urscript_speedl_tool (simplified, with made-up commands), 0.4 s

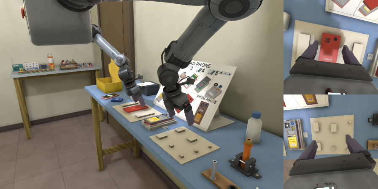R 157 330 725, 32 92 23, 59 0 -81, 94. L -22 406 1139, 37 91 20, 49 -1 -87, 79. Base. Camera 1382, -1 30 95, 100 2 0

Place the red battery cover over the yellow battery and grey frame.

right: speedl(in_tool([0.000, 0.000, 0.000, 0.00, 0.00, 0.00]), a=5)
right: rq_move(0)
left: speedl(in_tool([-0.015, -0.004, 0.031, 0.02, -0.01, 0.01]), a=5)
left: rq_move(41)
set_base([0.000, 0.000, 0.000])
